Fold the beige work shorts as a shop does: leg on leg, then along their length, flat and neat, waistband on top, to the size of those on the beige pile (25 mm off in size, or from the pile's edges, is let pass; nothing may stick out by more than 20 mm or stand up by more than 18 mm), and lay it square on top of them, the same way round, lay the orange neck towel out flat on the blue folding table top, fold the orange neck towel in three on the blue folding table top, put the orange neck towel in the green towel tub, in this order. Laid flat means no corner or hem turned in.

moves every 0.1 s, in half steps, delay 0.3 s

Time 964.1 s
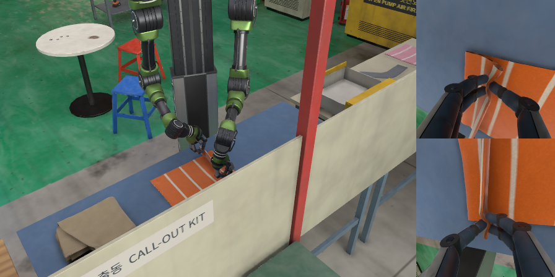C537 R481823660531594516423534446000t500494645i512508646m488509646e417746715 L510823611525593526427536442000t500513644i512497646m488497646e530746689

R475532486 L474532482504502493500
R480530489505498495500 L479530485
R483528492505498495500 L482526488503500495500
R486526494 L486524494503500495500
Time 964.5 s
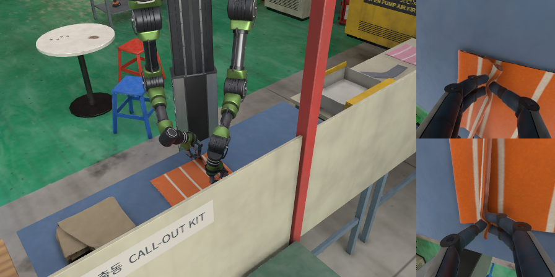C537 R475829656536591521426541447000t500494645i512508646m488509646e424748711 L504829607530591530428542444000t500513644i512497646m488497646e524742677

R491522496503500497500 L490520494
R493518498 L493516498501500498500
R496512499501500498500 L498510499
hold
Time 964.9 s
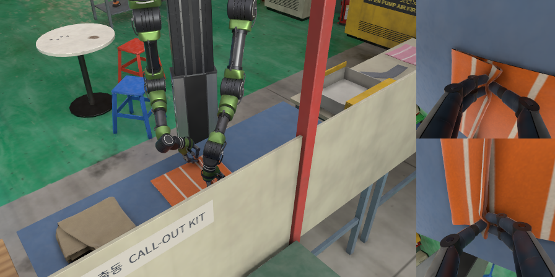C537 R473833654538590523427544448000t500494645i512508646m488509646e425749707 L502833605532589531429545445000t500513643i512497646m488497646e522739671

hold
hold
hold
R501500502
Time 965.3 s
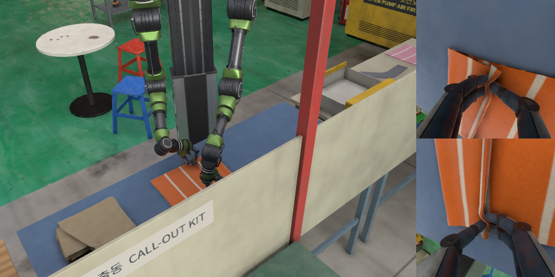C537 R471835654539589524428546448000t500494645i512508646m488509646e426749705 L501835604533589532430546445000t500513643i512497646m488497646e520737668

R498500499 L503500503
R495500497
R492498494 L505500505
R490498494 L506498507
R490498492 L506498507
R492500494 L506498507
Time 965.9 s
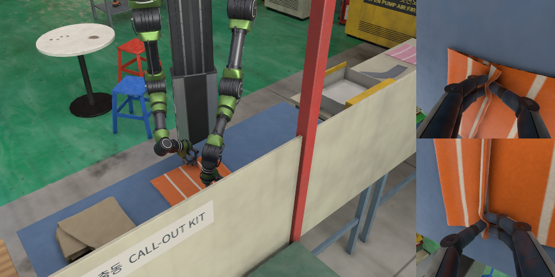C537 R471835653539589524428546448000t500494645i512508646m488509646e426749704 L501835604533589532430546445000t500513643i512497646m488497646e520737668

R493500496
R495500497 L504500505
hold
hold
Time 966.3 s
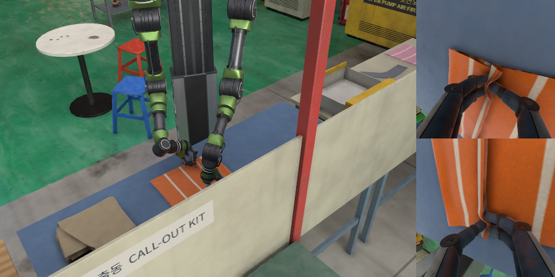C537 R469835652539589524428546448000t500494645i512508646m488509646e427749703 L502835605533589532430546445000t500513643i512497646m488497646e521738670

hold
hold
hold
hold
hold
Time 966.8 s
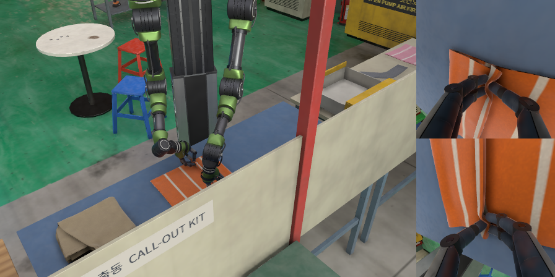C537 R469835652539589524428546448000t500494645i512508646m488509646e427749703 L502835605533589532430546445000t500513643i512497646m488497646e521738670

hold
R501498502t500528481i500478488m500479489 L501498504t500474485i500521487m500520488
R501496502t500509492i500494495m500494496 L501496502t500489495i500504495m500503496
R498494501t500486499i500513500m500512500 L501494502t500509501i500483500m500483500
R498494501t500477501i500520501m500519501 L498494501t500516502i500476500m500476501
R498492499t500475502i500521502m500521502 L498492501t500519503i500476501m500476501
R498492499t500486501i500512501m500512501 L498492501t500511502i500486501m500486501
R498492499t500496500i500504500m500504500 L498492499i500496500m500495500
R498494501 L498494501
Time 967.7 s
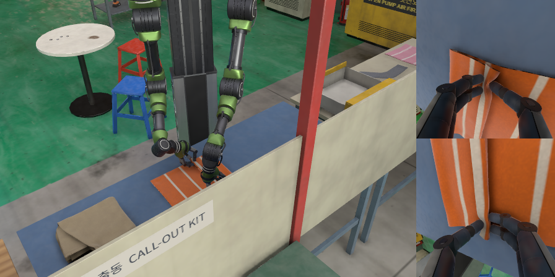C537 R469834652539589524428546448017t500484644i512517646m488517645e427749703 L502835605533589532430546445018t500519644i512484646m488484646e521738670

R498494501 L498494499i500501500m500501500
R498494501 L498494501t500501500
L498494501t500500499
R500496500 L498494501t500499500
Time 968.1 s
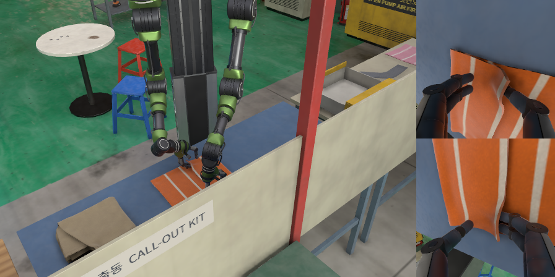C537 R468833651539589524428546448041t500470645i512528647m488528646e427749704 L501834605533589532430546445041t500529646i512471646m488471646e521738670

hold
hold
hold
R498498499 L498498501
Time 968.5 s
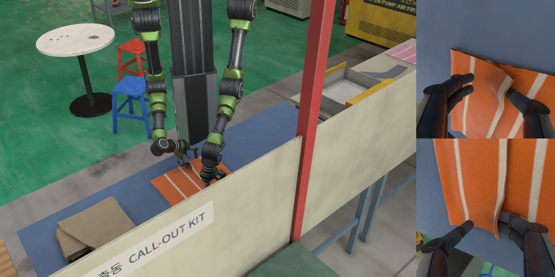C537 R468833651539589524428546448041t500470645i512528646m488528646e427749704 L501833605533589532430546445041t500530645i512472647m488472646e521738670

R493498498499500502500 L495498497
R490498494 L490498494498500501500
R485498492499500504500 L485496492497500503500
R482496486497500505500 L480496489
R477494484497500505500 L477494484497500505500
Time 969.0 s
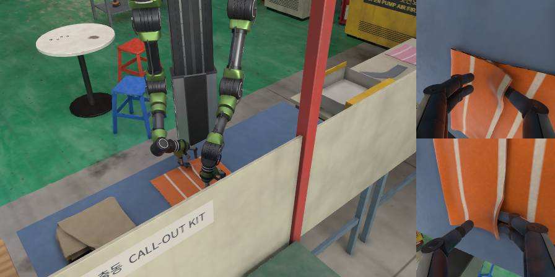C537 R467833650539589524428546448041t500470645i512528646m488528646e427749704 L500833604533589532430546445040t500529646i512472647m488472646e521738670

R472492481496500507500 L474492480495498505500
R469488479494500510500 L469488477491498506500
R469480477491500513500 L467480478488498509500
R466472476490498517500 L465472476487498512500
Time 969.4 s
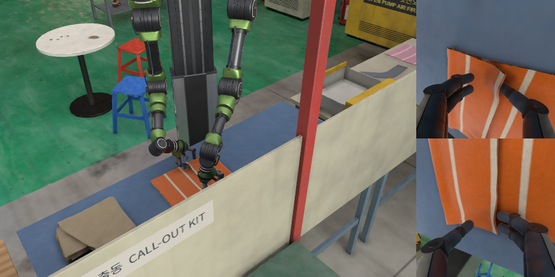C537 R465832648537590523427543448041t500470645i512528646m488528646e428749703 L498832602532590531429544445040t500529646i512472647m488472646e519736668

R465466476489498520500 L465464476485498514500
R464462475489498520500 L464460475485496514500
R462462473489500520500 L464462473485496514500
R461464471489500520500 L461466471485496514500
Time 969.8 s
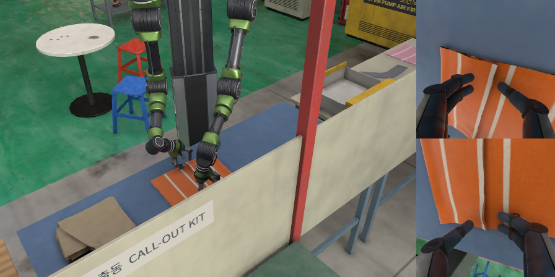C537 R459829644530593519424536446041t500470645i512528646m488528646e428749704 L492829598527593526428537441040t500529646i512472647m488472646e518736668

R461468469489500520500 L459468472485498514500
R459472470490500517500 L459470472487498514500
R459474470490498517500 L461472469487498514500
R459474470490498517500 L461474469487498512500
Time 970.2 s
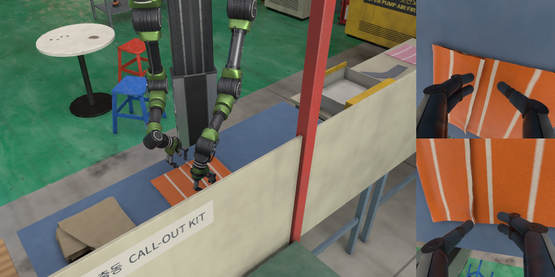C537 R452823639520597513421524444041t500470645i512528646m488528646e428749705 L485824593519596518427527437040t500529646i512472647m488472646e518737670

R459476470490498517500 L462476469487498512500
R459478470490500515500 L463478471489498511500
R464482473492500515500 L466482474491498511500
R468484475493500512500 L471484479492498508500
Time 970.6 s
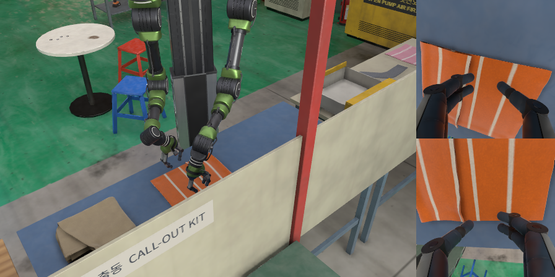C537 R445819634511599507420513442041t500470645i512528646m488528646e429749704 L479820588512599511426517435040t500529646i512472647m488472646e517737669

R474488482494500510500 L476488482491498506500
R480492487496500507500 L482490486493498506500
R488494493
hold
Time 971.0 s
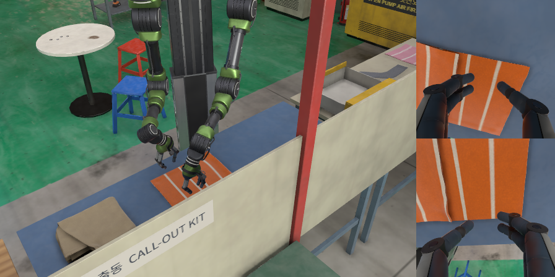C537 R439817629504600503419505441041t500470645i512528646m488528646e429749702 L473817583507600506426509434040t500529646i512472647m488472646e516735667

hold
hold
hold
hold
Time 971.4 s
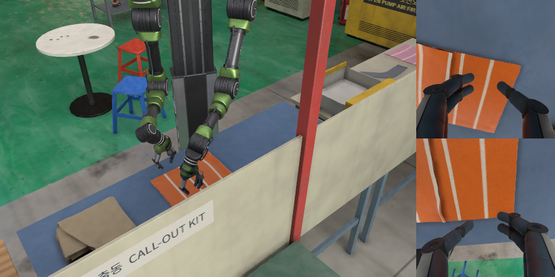C537 R437816627502600501419502441041t500470645i512528646m488528646e429749702 L471816581505600504426506433040t500529646i512472647m488472646e515735667

hold
R503500503
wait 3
R502498501 B501499500
B506492497
B513481492
B519472489
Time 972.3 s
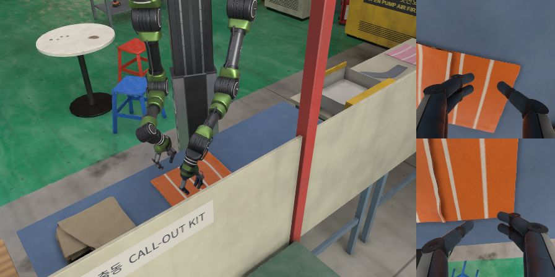C537 R437816627501600501419502441041t500470645i512528646m488528646e429749702 L471816581505600504426506433040t500529646i512472647m488472646e515735667

B519473490
B512482493
hold
hold
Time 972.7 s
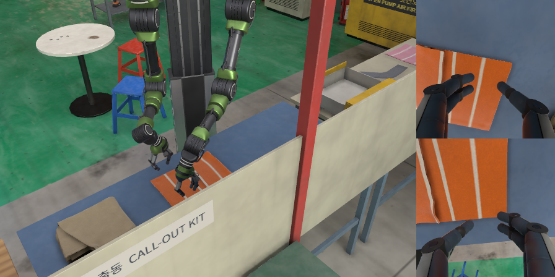C537 R431815623501600501418501443041t500470645i512528646m488528646e423749697 L464816576504600504425506434040t500529646i512472647m488472646e509735660

hold
hold
hold
hold
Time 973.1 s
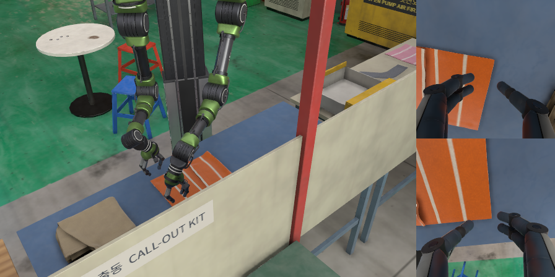C537 R424816618502600502417503444041t500470645i512528646m488528646e419749694 L456817571506600504424507435040t500529646i512472647m488472646e505736657

hold
hold
hold
hold
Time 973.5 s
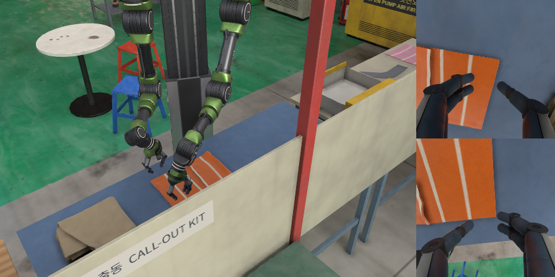C537 R425816619501600501417502444041t500470645i512528646m488528646e419749694 L458816572505600504424506435040t500529646i512472647m488472646e504735656

hold
hold
hold
R500502500 L500502500
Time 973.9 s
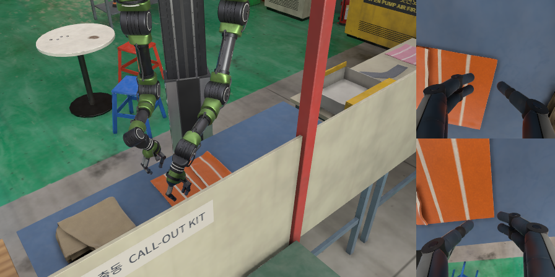C537 R425816619501600501417502444041t500470645i512528646m488528646e419749694 L458816572505600504424506435040t500529646i512472647m488472646e504735656

R501510502e500512500 L501510502e500512500
R503526503e500528500 L503526503e500528500
R503542503e500544500 L504542505e500544500
R503546503e499550498 L503546503e500550500
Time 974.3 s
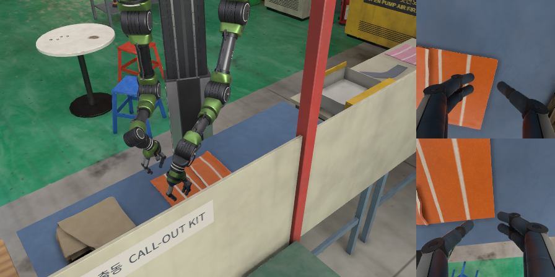C537 R425816619502600501417502444041t500470645i512528646m488528646e419750694 L457816572505600504424507435040t500529646i512472647m488472646e504735656

R501540502e499544498 L501540502e499542498
hold
hold
hold
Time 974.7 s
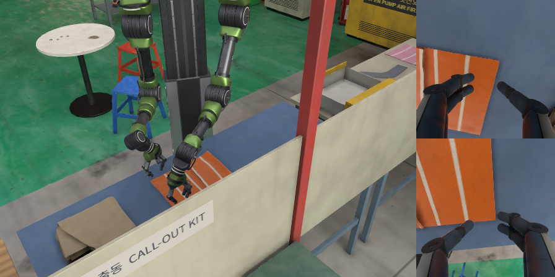C537 R425823619501600501417502444041t500470645i512528646m488528646e419757694 L458823572505600504424506435040t500529646i512472647m488472646e504742656

hold
R501512502 L503510503
R501524502 L502522501
R500540500 L502538501
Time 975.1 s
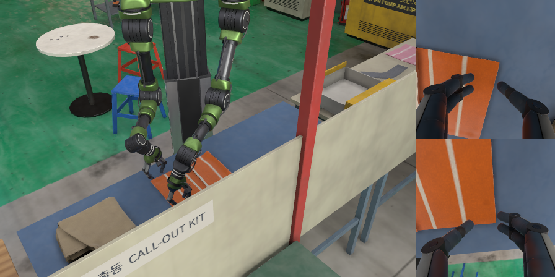C537 R425825619502600501417502444041t500470645i512528646m488528646e419758694 L458825572505600504424506435040t500529646i512472647m488472646e504744656

R498548499 L501546502
R498548499498500501500 L501546502
R498542501 L501540502
R501528502 L502528501498502501500
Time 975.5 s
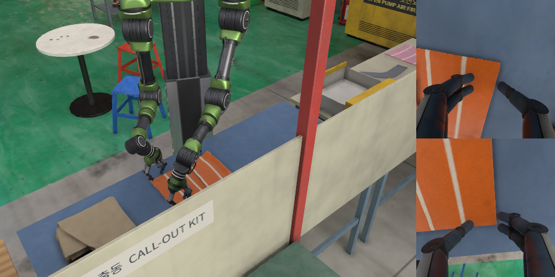C537 R425829619501600502417502444041t500470645i512528646m488528646e419758693 L458829572505600504424507435040t500529646i512472647m488472646e503742654

hold
hold
hold
hold
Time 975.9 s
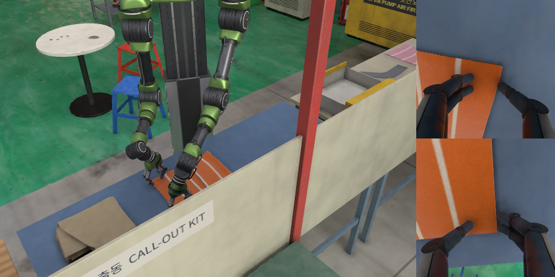C537 R425835619501600501417502444041t500470645i512528646m488528646e419758692 L458835572505600504424506435040t500529646i512472647m488472646e502740651

hold
R501500502 L501502502
R501502502 L501506504
R501504502 L501508504
R501504502 L501510504
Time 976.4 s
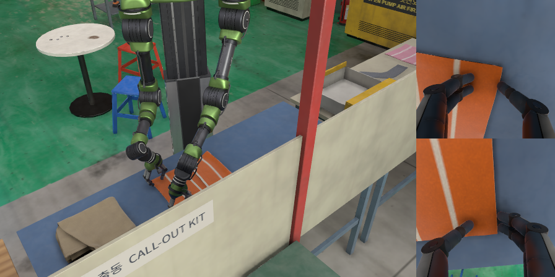C537 R425836619501600501417501444041t500470645i512528646m488528646e419758692 L458836572505600504424506436040t500529646i512472647m488472646e502740651

R501504502 L501510502
R502504501 L502510501
R502506501 L503512503t500501500
R502506501 L504512505t500502500
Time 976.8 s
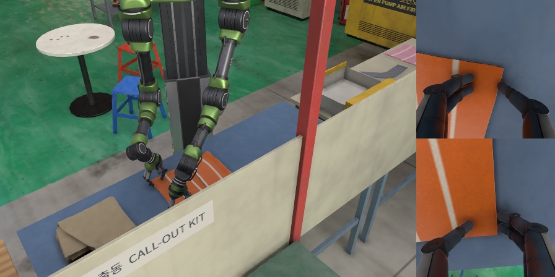C537 R425836619501600501417502444041t500470645i512528646m488528646e419758692 L458837572505600503424506436039t500528646i512472647m488472646e502739650

R501506502 Lt500503500
R501506502 L505508505t500504501
R501506502 L505506505
R501506502 Lt500505501
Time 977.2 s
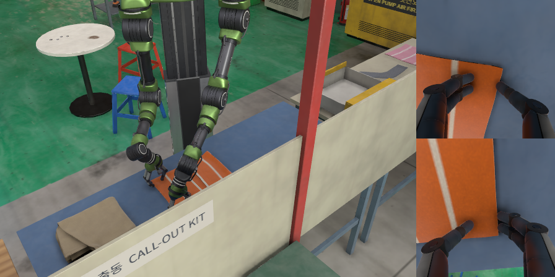C537 R425837619501600501417501444041t500471645i512528646m488528646e419758691 L457838572504600503424505436038t500527645i512472647m488472646e501737649

L504506505
R501504502 Lt500505501
Rm500500501 Lt500505502m500500501
hold
Lt500505502
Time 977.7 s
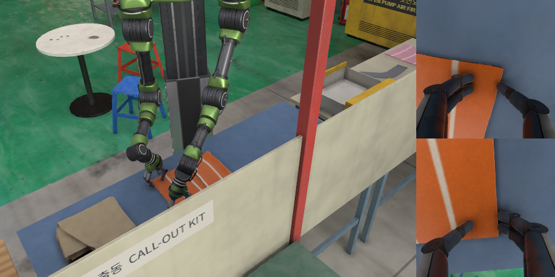C537 R425838619502600501417502444040t500471645i512528646m488528646e419758691 L458838572505600503424505436038t500528645i512472646m488472647e501738649

Rt500500501i500500501
Lt500506501
hold
Rt500505500i500494500m500495500 Lt500497501i500504500m500506500
R501504502 L504506505t500496500
Rt500506500i500494500m500494500 Lt500495500i500505500
Rt500505500i500494500m500495500 Lt500495500i500505500m500506500
R501504502t500505500i500495500m500495500 Lt500496500m500506500
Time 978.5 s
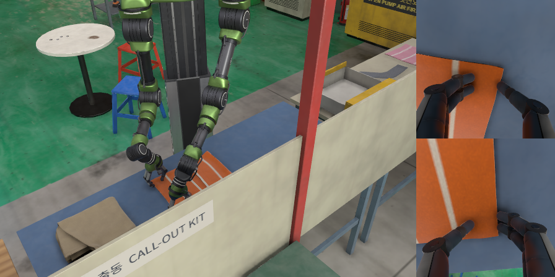C537 R425838619502600501417502444035t500473646i512525647m488525647e419758691 L457837572504600503424505436034t500527646i512475646m488475647e501738649

Rt500505500i500494500m500495500 Lt500496500i500505500
Rt500505500i500494500m500495500 Lt500496500i500505500m500506500
Rt500505500i500494500m500495500 Lt500496500m500506500
Rt500505500i500494500m500495500 L501508504t500496500i500505500
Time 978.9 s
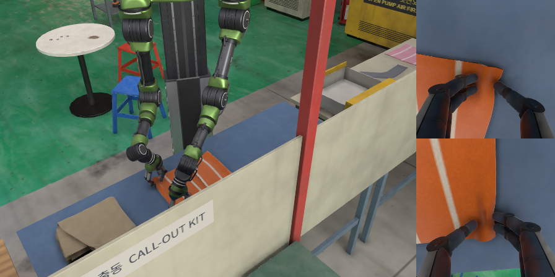C537 R425838619502600501417502444024t500478645i512518647m488519647e419758691 L458837572505600503424506436025t500521645i512479646m488480647e501738649

Rt500505500i500494500m500495500 Lt500496500i500505500m500506500
Rt500505500i500494500m500495500 Lt500496500m500501500
Rt500505500i500494500m500495500 L501506504t500496500i500505500m500499500
Rt500500501i500494500m500494500 Lt500496500
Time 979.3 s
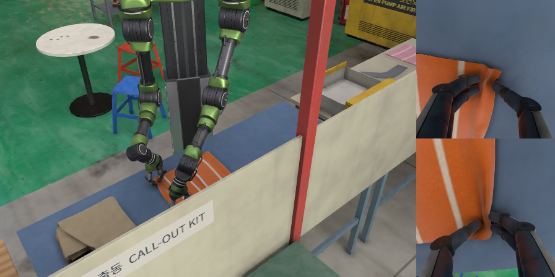C537 R425838619502600501417502444014t500483645i512512647m488514647e419758691 L458838572505600504424506436017t500518645i512483646m488483647e501738649

Rt500499500i500493500m500494500 Lt500496500i500505500
R501506502i500493499m500493499 Lt500496500i500505500
Ri500493499m500493499 Lt500495500
Rm500493499 Lt500495500i500499500
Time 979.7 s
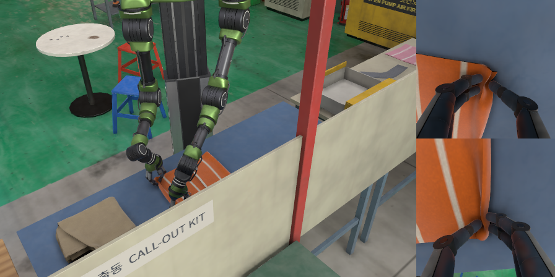C537 R425837619502600501417502444007t500484646i512507648m488509647e419758691 L458838572505600503424506436010t500513645i512487647m488484646e501737648

R501504504t500506498i500494497m500494498 Lt500495500i500499500
Rt500520491i500484491m500485492 L504506505t500494500
Rt500531483i500476485m500477486
Rt500534480i500473483m500475484 Lt500494499
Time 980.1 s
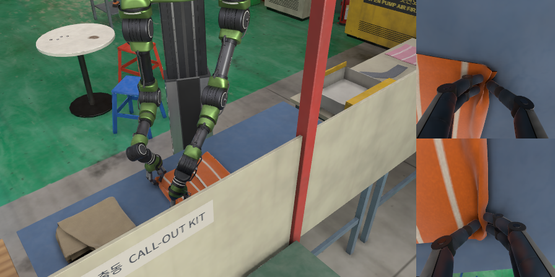C537 R425837619501600501417501444005t500483646i512504648m488505648e419758691 L457837572505600503424506436007t500509646i512487647m488483646e501737648

Rm500477486 Lt500492496i500506498m500505499
R501504502t500532481i500474484 Lt500480488i500516493m500516494
Lt500471479i500525488m500524489
L504506505t500470478i500526487m500525488
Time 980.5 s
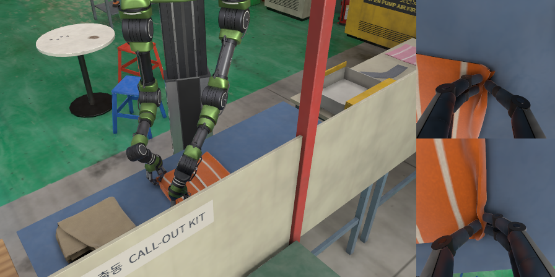C537 R425838619502600501417502444000t500485644i512502647m488502645e419758691 L457837572505600503424506436003t500505646i512487646m488483646e501738649

R501504502 L503506503
Lt500472480m500523489
L503508503
R501506502
hold
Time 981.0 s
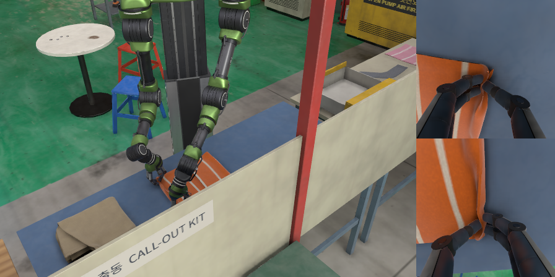C537 R425838619501600501417502444000t500485644i512502647m488502645e419758691 L458838572505600503424506436000t500502644i512489645m488486645e501738649

L503506503
R501504502
hold
hold
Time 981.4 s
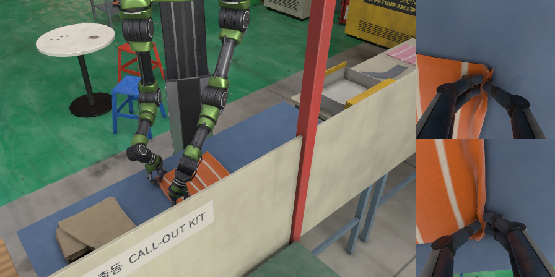C537 R425838619502600501417502444000t500485644i512502646m488502645e419758691 L458838572505600503424506436000t500502644i512489645m488486645e501737648

hold
hold
hold
R501506502
hold
R501504502
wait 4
R501506502
hold
R501504502
hold
hold
hold
R503498503 L504502505
R504492507499500502500 L506494507499498502500
R508484508 L509486510499498504500
R511476511497500505500 L514480513497500505500
R516470514495500505500 L518472514497500505500
R519466518495500505500 L521466517496500507500
R524464520493500506500 L524462520496500507500
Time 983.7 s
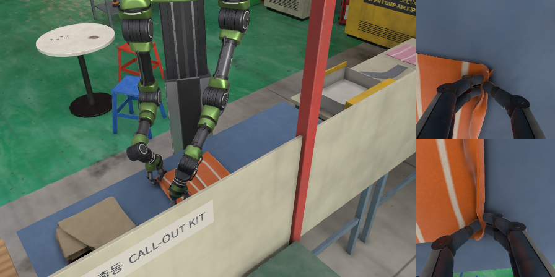C537 R425836619501600500417501444000t500486644i512501646m488502645e419758693 L458837572504600503424505435000t500502644i512489645m488488645e503741653

R529462521493500506500 L529460523496500509500
R534460526493500506500 L534458524496500509500
R539460529493500506500 L538458527494500510500
R544460532493500506500 L541460530494500510500
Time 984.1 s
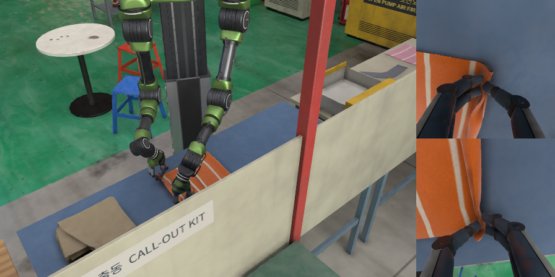C537 R428832621498600498417497444000t500486644i512501646m488502645e418758697 L461832574501600501424501435000t500502644i512489645m488488645e507746659

R546462533491500506500 L544464534494500510500m500521490
R549466536491500506500 L547466535494500510500
R552468538491500506500 L549468536494500510500
R554472539493500506500 L552472538494500510500
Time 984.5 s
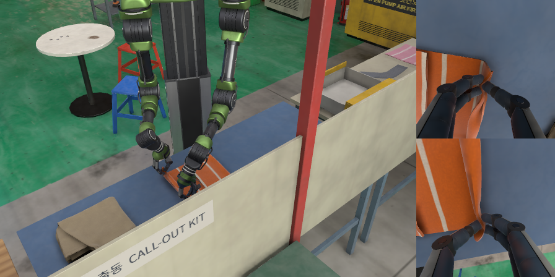C537 R434825626494600494418491444000t500486644i512501646m488502645e415756706 L467825579495600498424495435000t500502644i512489645m488488645e515753671

R555474541493500506500 L552474540494500510500
R557478542493500506500 L555478541494500510500
R558482544491500506500 L555482541494500510500
R560486544491500506500 L557486541494500510500
